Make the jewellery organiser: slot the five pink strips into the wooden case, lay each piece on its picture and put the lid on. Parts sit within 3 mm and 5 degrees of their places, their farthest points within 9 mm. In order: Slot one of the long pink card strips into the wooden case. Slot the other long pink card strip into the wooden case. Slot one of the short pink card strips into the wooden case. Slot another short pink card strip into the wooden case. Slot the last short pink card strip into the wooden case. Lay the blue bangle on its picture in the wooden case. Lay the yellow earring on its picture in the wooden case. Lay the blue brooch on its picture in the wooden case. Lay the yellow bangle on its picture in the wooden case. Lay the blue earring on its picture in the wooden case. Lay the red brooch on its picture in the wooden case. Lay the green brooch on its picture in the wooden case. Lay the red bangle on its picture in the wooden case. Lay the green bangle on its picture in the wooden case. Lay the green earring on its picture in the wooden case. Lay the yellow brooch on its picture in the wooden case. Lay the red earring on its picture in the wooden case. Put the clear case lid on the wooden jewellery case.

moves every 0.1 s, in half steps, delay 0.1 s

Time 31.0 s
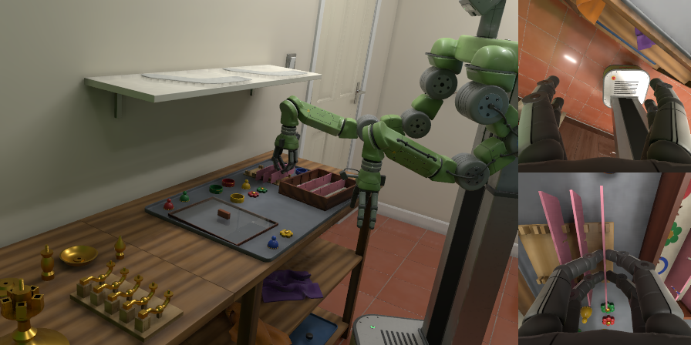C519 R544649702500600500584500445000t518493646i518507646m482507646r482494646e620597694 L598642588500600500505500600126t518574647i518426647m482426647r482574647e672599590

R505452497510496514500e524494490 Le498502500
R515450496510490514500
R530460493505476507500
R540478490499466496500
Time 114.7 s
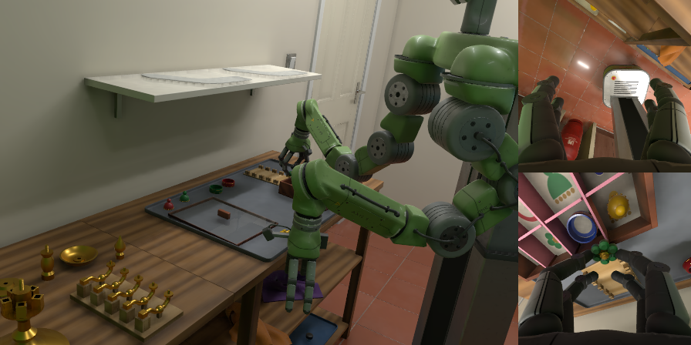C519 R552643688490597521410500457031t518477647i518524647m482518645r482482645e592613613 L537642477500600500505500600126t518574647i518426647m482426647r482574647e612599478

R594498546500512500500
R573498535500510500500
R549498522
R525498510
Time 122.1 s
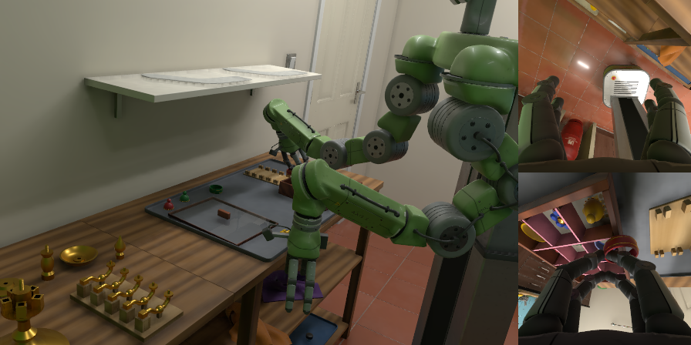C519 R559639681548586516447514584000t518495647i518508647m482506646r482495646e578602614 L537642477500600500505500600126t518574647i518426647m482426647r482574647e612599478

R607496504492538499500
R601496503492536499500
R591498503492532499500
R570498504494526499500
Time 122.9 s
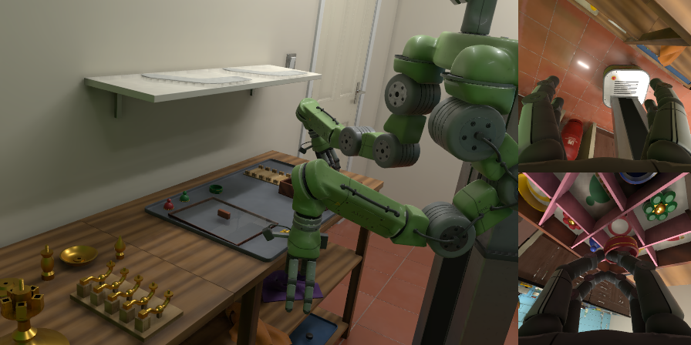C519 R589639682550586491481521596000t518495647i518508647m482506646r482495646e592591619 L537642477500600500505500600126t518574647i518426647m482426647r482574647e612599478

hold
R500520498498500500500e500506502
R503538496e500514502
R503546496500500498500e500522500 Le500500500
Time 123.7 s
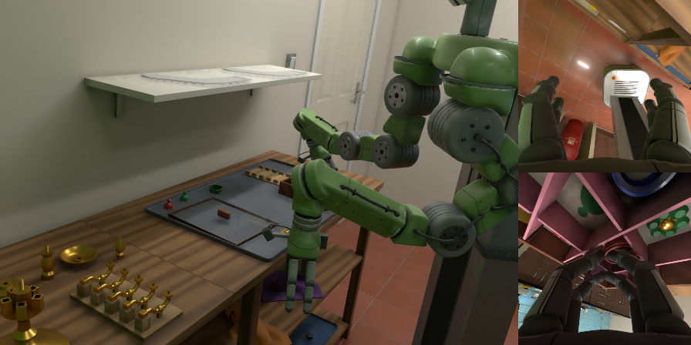C519 R589649681551586491481522596000t518495647i518508647m482506646r482495646e592595619 L537642477500600500505500600126t518574647i518426647m482426647r482574647e612599478

Rt500499500i500501500m500501500r500499500
Rt500499500i500501500m500501500r500499500
R503500496t500499500i500502500m500502500r500498500
Rt500498500i500502500m500502500r500498500
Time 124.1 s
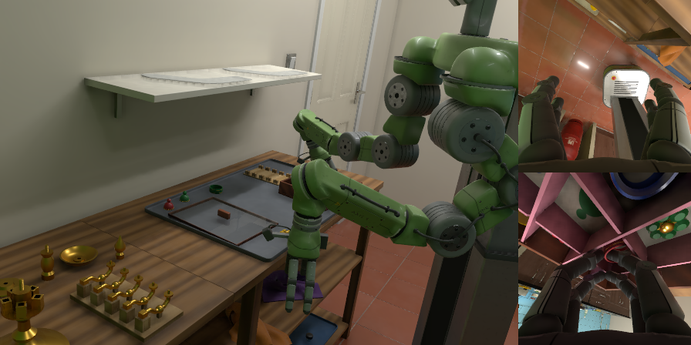C519 R589649682551586491481521596002t518493647i518510647m482508646r482493646e592596619 L537642477500600500505500600126t518574647i518426647m482426647r482574647e612599478

Rt500494499i500505499m500505500r500494500
Ri500505499m500504500
Rt500496500i500506500
Rt500497501r500497501
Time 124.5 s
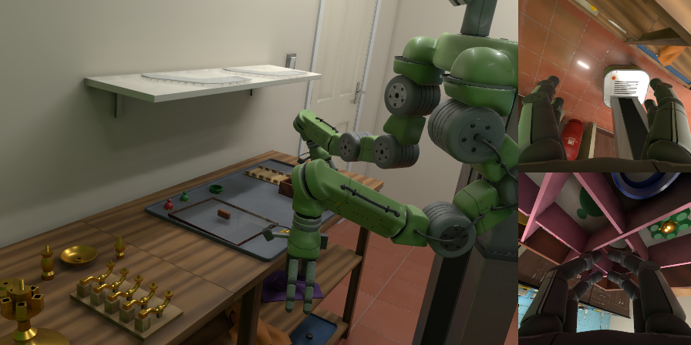C519 R589649681551586491481521596008t518488646i518512646m482512646r482489646e592596618 L537642477500600500505500600126t518574647i518426647m482426647r482574647e612599478

Rt500497501i500505501m500501501
R500490498i500505501
R500472500
R488462496500496500500t500495501i500505501m500502500r500498500e494462499 Le500502500
R469462491502488500500t500497500i500499500
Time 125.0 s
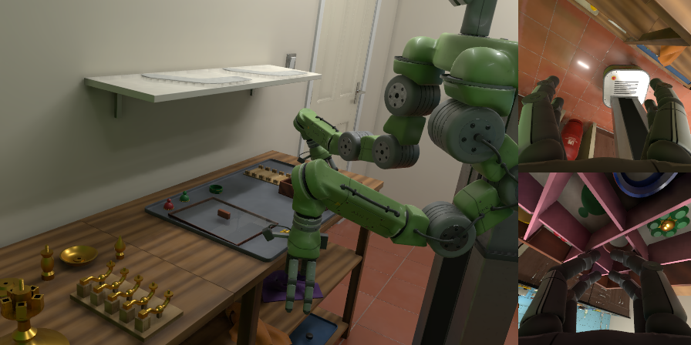C519 R589647681551586491481521596014t518486646i518517647m482513647r482487647e592595618 L537642477500600500505500600126t518574647i518426647m482426647r482574647e612599478

R442474482504478501500t500499500
R418490478504468499500t500501500i500497500e470496473 Le500504500
R403496476506462499500e464502472
R399498475506460501500t500501500e464506470
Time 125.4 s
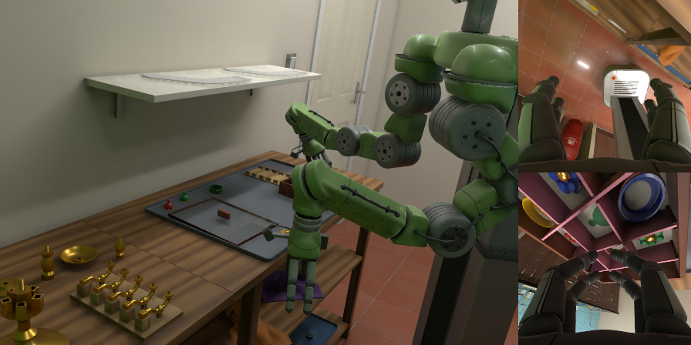C519 R578642679551586500467519592016t518484647i518516647m482515647r482485647e588590615 L537642477500600500505500600126t518574647i518426647m482426647r482574647e612599478

R399500475506460503500e466510470
R399498475506460503500
R401498475506460503500
R401498475507458505500
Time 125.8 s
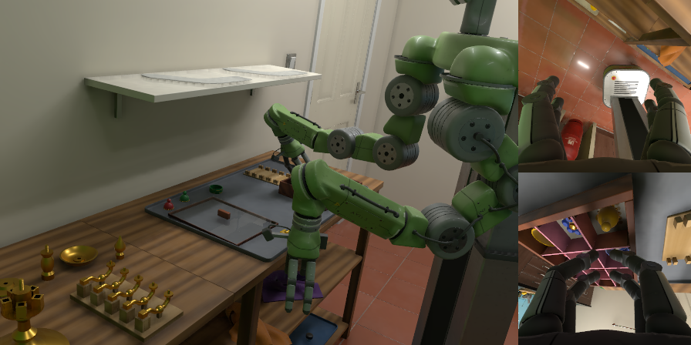C519 R556642675548586518442516580014t518485647i518515647m482515647r482485647e581592609 L537642477500600500505500600126t518574647i518426647m482426647r482574647e611600478

R401498475507458505500
R401498473505460505500
R401498475505460505500
R403500476505460505500
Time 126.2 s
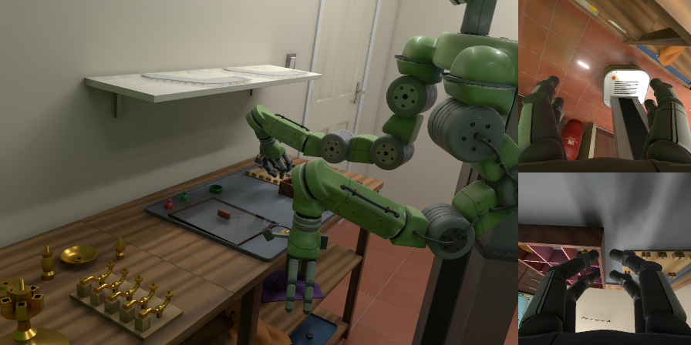C519 R535642671539585534421511561014t518485647i518515647m482515647r482485647e574594605 L537642477500600500505500600126t518574647i518426647m482426647r482574647e612600478

R403500476505460507500
R402498478505460507500
R402498478505458507500
R402498478503458507500
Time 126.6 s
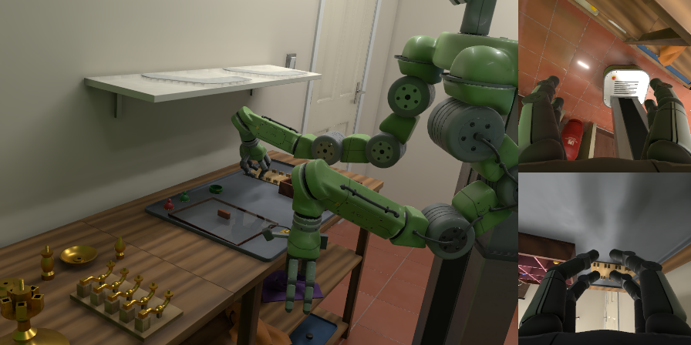C519 R514642666525585546407507537014t518485647i518515647m482515647r482485647e567595601 L537642477500600500505500600126t518574647i518426647m482426647r482574647e612600478

R404500478503460507500
R408498479503462509500
R424498481503468507500
R445498487501476506500
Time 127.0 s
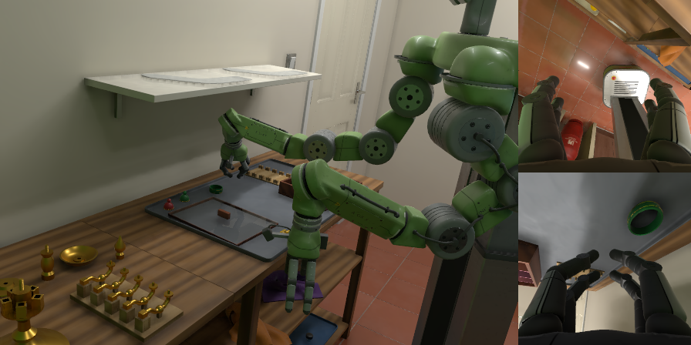C519 R494642662508584553401503510014t518485647i518515647m482515647r482485647e560594599 L537642477500600500505500600126t518574647i518426647m482426647r482574647e612600478

R468500495501486504500
R488498498
R500498498500498502500
R502498498
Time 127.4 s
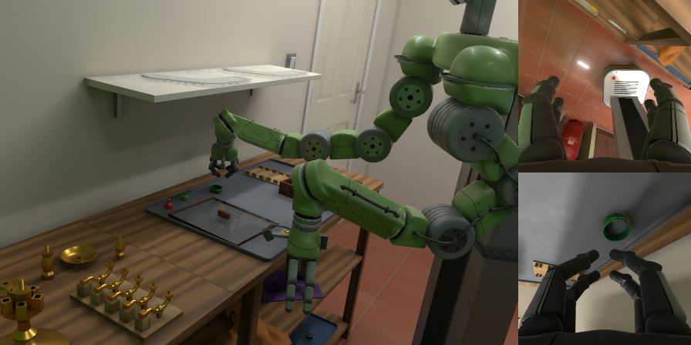C519 R485642660500584554400501498014t518485647i518515647m482515647r482485647e557593598 L537642477500600500505500600126t518574647i518426647m482426647r482574647e612600478

hold
R502506500
R504524499
R506536499
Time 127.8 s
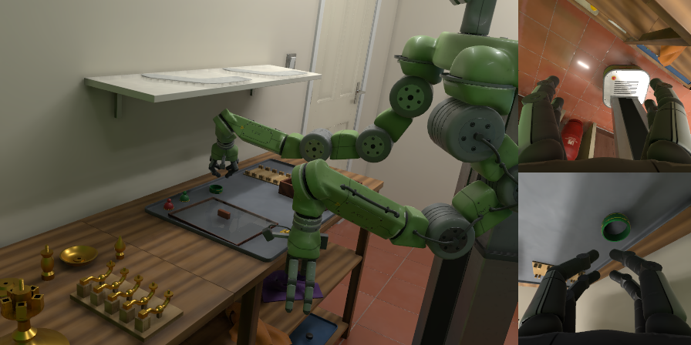C519 R485643660499584554400500498014t518485647i518515647m482515647r482485647e558593598 L537642477500600500505500600126t518574647i518426647m482426647r482574647e612600478

R506538499502498500500
R504534499
R503530496e500504498
R502524498t500505500i500494500m500495500r500505500e498500500
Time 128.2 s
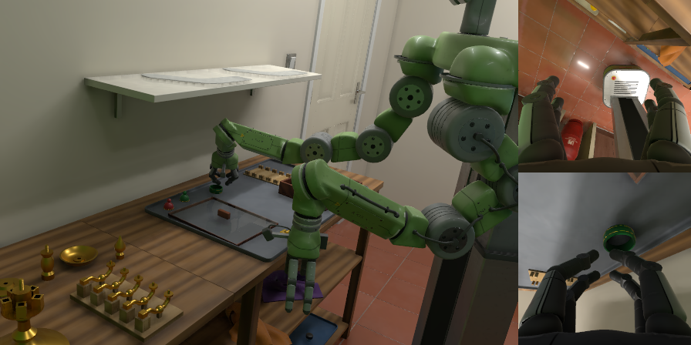C519 R486651660499584554400500497014t518485647i518515647m482515647r482485647e559596598 L537642477500600500505500600126t518574647i518426647m482426647r482574647e612600478

R502514498e498500500
R502506498t500505500m500495500r500505500
R502502498t500505500i500494500m500494500r500505500
Rt500505500i500494500m500494500r500505500
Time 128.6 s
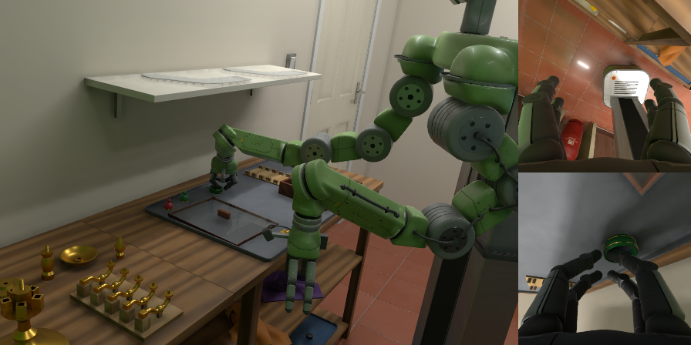C519 R486654660499584554400500497005t518489647i518510647m482511647r482489647e559596598 L537642477500600500505500600126t518574647i518426647m482426647r482574647e612600478

Rt500505500m500494500r500505500
Rt500503498i500495497m500497498r500503498
Rt500507496i500489494m500491495r500509495
Rt500511494i500483491m500486492r500514492
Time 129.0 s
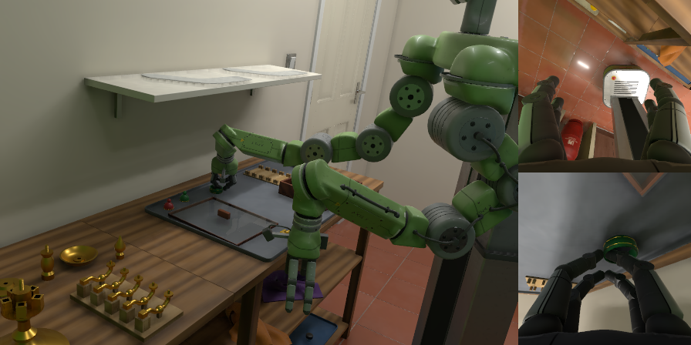C519 R486655660498584554400500497000t518492648i518508648m482506647r482493647e559596598 L537642477500600500505500600126t518574647i518426647m482426647r482574647e612600478

R500486500t500512494i500483491m500485492r500515492
R502464500
R512438502500504500500
R532422505500510498500
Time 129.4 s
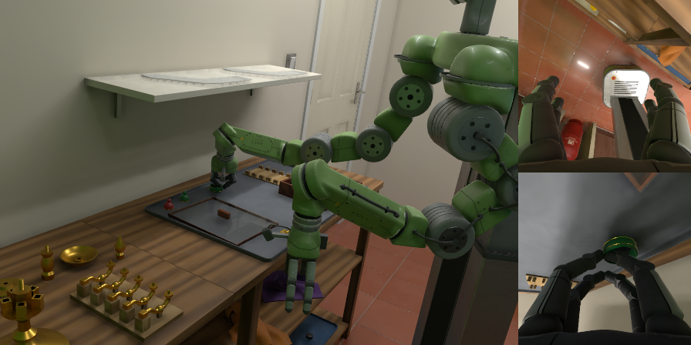C519 R486652660498584554400500497000t518493646i518507646m482505646r482494645e559596598 L537642477500600500505500600126t518574647i518426647m482426647r482574647e612600478

R559432510498518498500
R591462515497528495500
R610488520497536493500
R616496523497540493500
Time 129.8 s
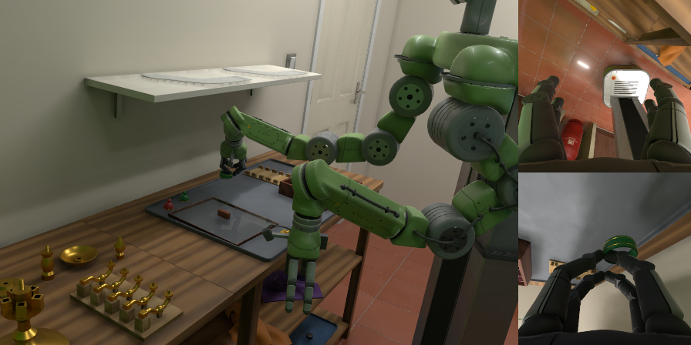C519 R497640662505584553400501508000t518493646i518507646m482505646r482494645e564595598 L537642477500600500505500600126t518574647i518426647m482426647r482574647e612600478

R615498525497540493500e541502509 Le498502500
R616498523497538493500
R616498523495538493500
R618498524495540495500
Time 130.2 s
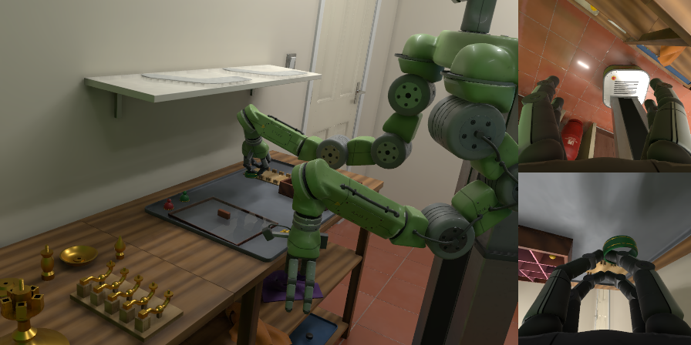C519 R520639667522585548406505534000t518493646i518507646m482505646r482494645e573597599 L537642477500600500505500600126t518574647i518426647m482426647r482574647e611600478

R618496524495540495500
R618498524495538495500
R618498524495538495500
R618498524495538495500
